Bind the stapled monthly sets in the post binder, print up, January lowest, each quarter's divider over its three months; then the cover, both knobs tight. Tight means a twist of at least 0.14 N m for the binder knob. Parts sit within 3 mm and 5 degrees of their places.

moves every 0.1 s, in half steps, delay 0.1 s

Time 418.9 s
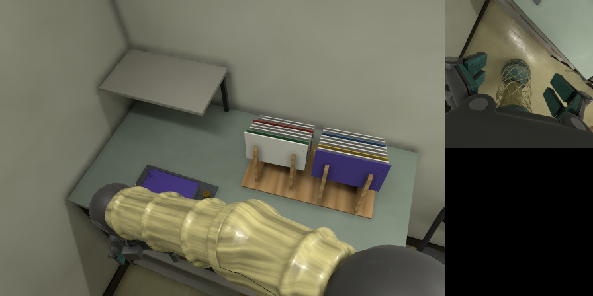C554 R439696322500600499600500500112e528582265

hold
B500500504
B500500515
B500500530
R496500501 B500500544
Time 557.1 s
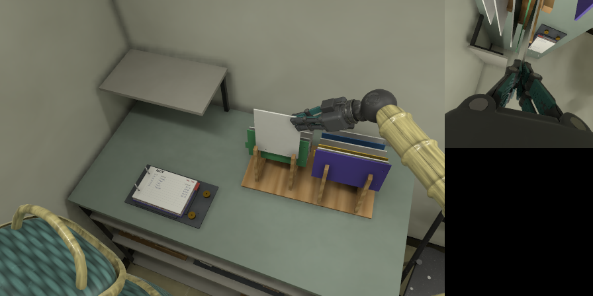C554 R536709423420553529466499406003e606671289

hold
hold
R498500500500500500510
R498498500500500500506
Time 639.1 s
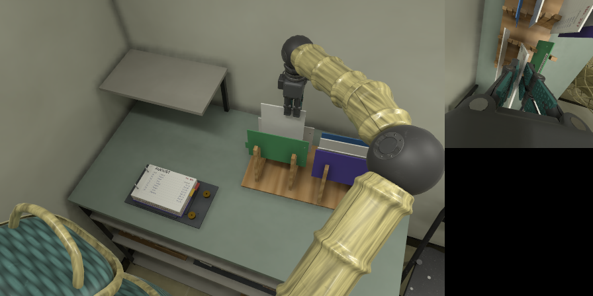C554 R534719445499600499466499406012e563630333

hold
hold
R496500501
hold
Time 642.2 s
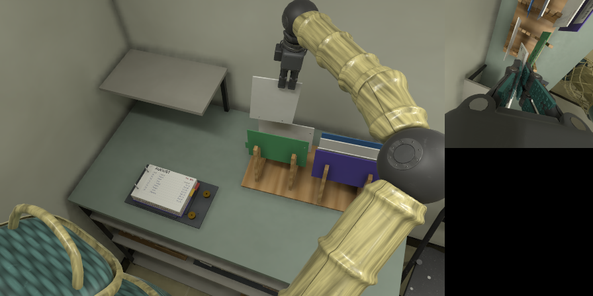C554 R525691446485598513484510402003e569625322

R434540485529462525500e566562472
R432540482529462527500
R431544478527462528500
R433548475527462528500
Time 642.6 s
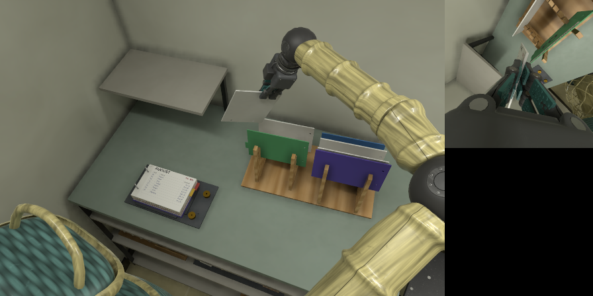C554 R509701442459587526511534406003e582638317

R430554472529462527500e557598488
R427558466531462527500e555612490
R424560463531464527500
R424562461529464527500
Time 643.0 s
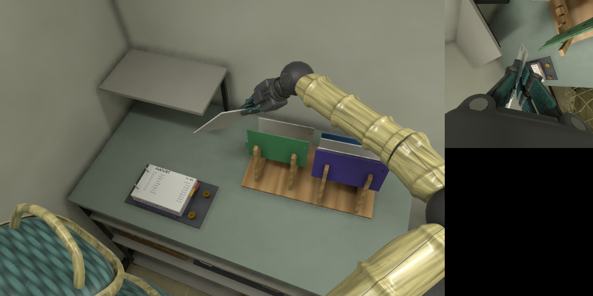C554 R494713435436571530527557423003e592660315

R421566457532464529500
R419568455533466529500e521616502
R417574456535470528500e509594506
R413578456535474528500e502592512
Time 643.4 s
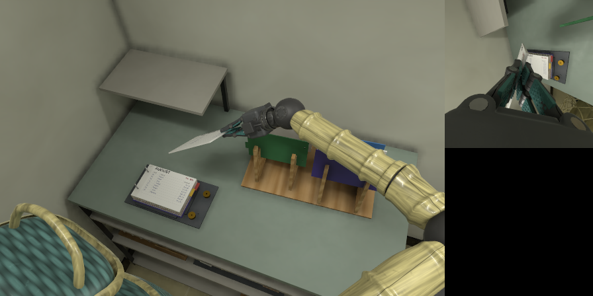C554 R476727426417549526530580447003e597682316

R410584461535480528500
R413586469535486526500e489618518
R421588475535492524500e483610517
R430582482532500521500e478618512
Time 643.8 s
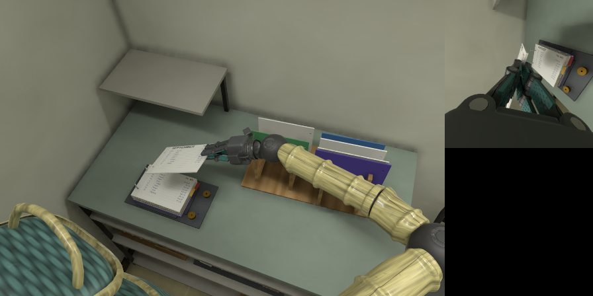C554 R460742420407527526520594471003e594706320

R435582487528504519500e474634503
R442582492525506518500e467638498
R450580495521508517500e464634490
R459574497517508513500
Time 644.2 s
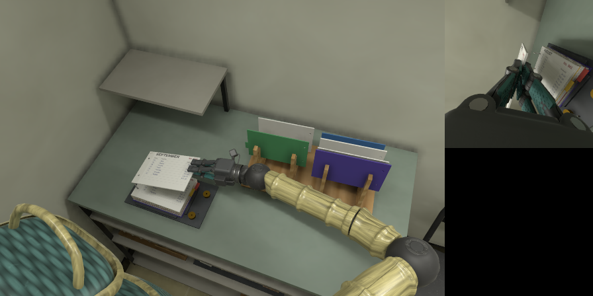C554 R446761419406507533504600492003e588733320

R469566497512506510500
R477558498509506506500
R488550500505504505500
R491540497503502504500
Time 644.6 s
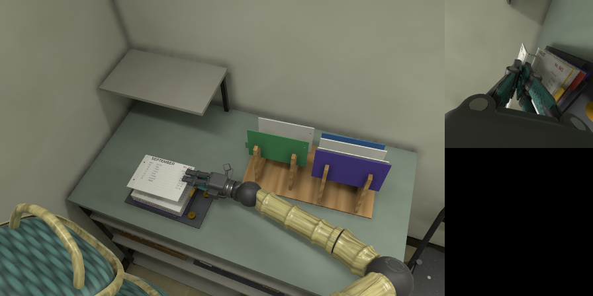C554 R441773419407500537499600499003e581753316

R496524499
hold
hold
R498502498
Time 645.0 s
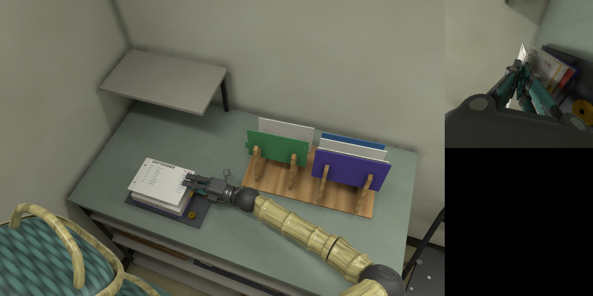C554 R441777419407498538498600500003e580756315

R496506499
R496508501
R498508500
R500508500
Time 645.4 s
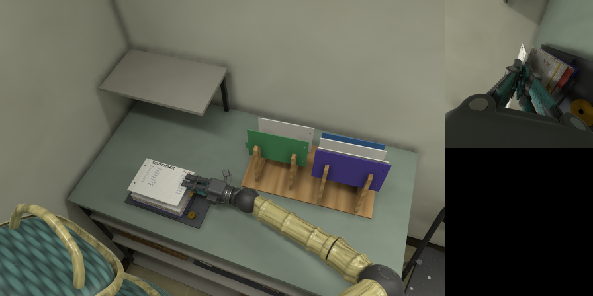C554 R440779419407499537498600500003e579757315

R500510500
R500516500498500498500
R498518498497500494500
R498512498496500489500
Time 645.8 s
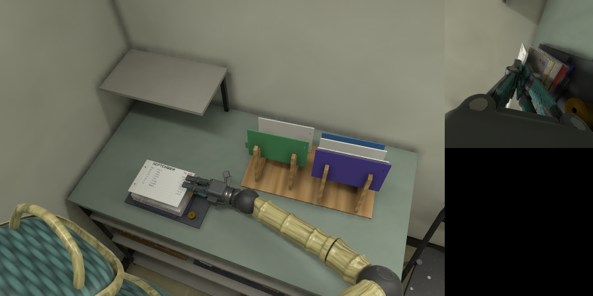C554 R440782419407501538500600499003e579757315

R498504500494500487500
R498500500496500491500
R498500500499500496500
hold
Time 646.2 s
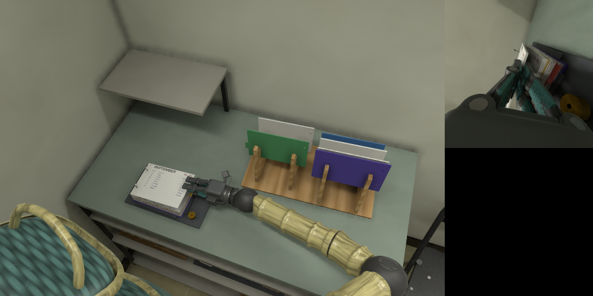C554 R440783419408508538507600496003e581750319

hold
R500500498500500500510
R500500498500500500506
hold
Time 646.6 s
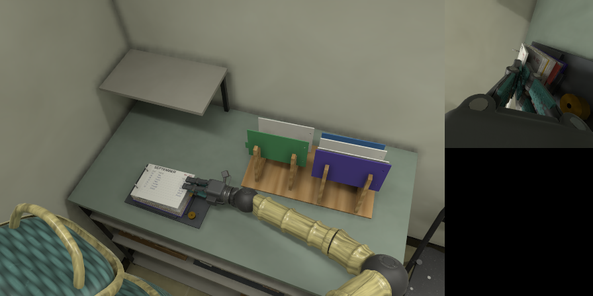C554 R440783419408509538508600496003e581749319

hold
hold
hold
R508498497497500494500
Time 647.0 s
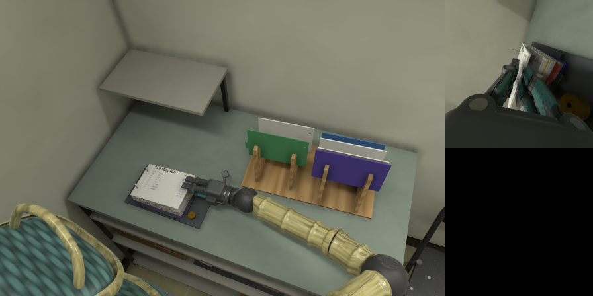C554 R440783419408509538508600496012e581749319

R521496492493500483500
R534490488492500477500
R540482485490500475500
R547472479491500481500
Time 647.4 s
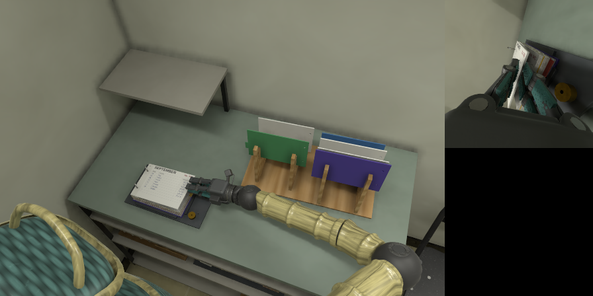C554 R446781416410524537522597490012e587728324

R565452466493500497500e547434455
R581440453496498513500e559486408
R595442442497500519500
R601454439496500521500
